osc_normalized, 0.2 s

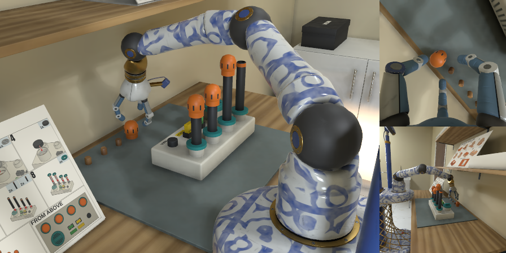R 682 -229 922, 26 -21 -94, -30 91 -29, 67, tips 0 -42 147, 36 21 146, -36 20 147. Base. Camera -70 606 1433, 49 -75 -45, -84 -54 -2

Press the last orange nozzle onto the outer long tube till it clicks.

[0.134, -0.055, -0.069, -0.020, -0.019, -0.005, 0.06, 0.000, 0.000, 0.000, 0.000, 0.000, 0.000, 0.000, 0.000, 0.000, 0.000, 0.000, 0.000]
